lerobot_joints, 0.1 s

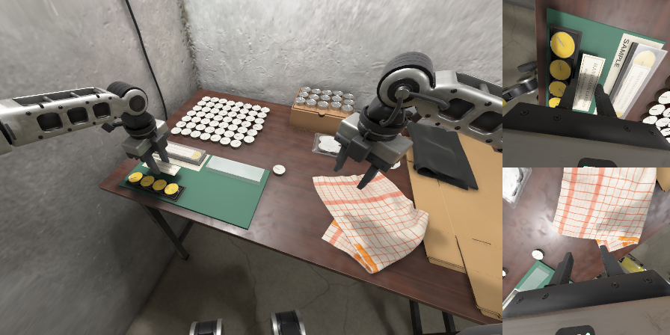R joints 63 61 -63 119 -99 99 -67, 378 -252 889, 0 0 -100, -85 -52 0, 50. L joints 82 33 -99 71 88 -75 102, 538 214 796, 0 0 -100, 90 -43 0, 33. Torso joints 365. Base. Head -6 49. Camera 118 -8 1235, 66 -7 -75, -10 -100 0
{"right_j1.pos": 63.4, "right_j2.pos": 60.7, "right_j3.pos": -62.8, "right_j4.pos": 119.2, "right_j5.pos": -99.2, "right_j6.pos": 99.3, "right_j7.pos": -66.9, "right_grip.pos": 46, "left_j1.pos": 82.2, "left_j2.pos": 33.4, "left_j3.pos": -99.5, "left_j4.pos": 70.6, "left_j5.pos": 88.4, "left_j6.pos": -74.9, "left_j7.pos": 102.4, "left_grip.pos": 30, "t1.pos": 365.1, "forward.pos": 0.0, "left.pos": 0.0, "turn_left.pos": 0.0, "pan.pos": -5.7, "tilt.pos": 48.8}

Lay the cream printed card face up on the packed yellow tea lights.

{"right_j1.pos": 63.4, "right_j2.pos": 60.7, "right_j3.pos": -62.8, "right_j4.pos": 119.2, "right_j5.pos": -99.2, "right_j6.pos": 99.2, "right_j7.pos": -66.9, "right_grip.pos": 46, "left_j1.pos": 82.5, "left_j2.pos": 37.6, "left_j3.pos": -99.7, "left_j4.pos": 77.6, "left_j5.pos": 87.2, "left_j6.pos": -74.9, "left_j7.pos": 105.2, "left_grip.pos": 21, "t1.pos": 365.1, "forward.pos": -0.2, "left.pos": 0.0, "turn_left.pos": 0.0, "pan.pos": -5.7, "tilt.pos": 48.8}
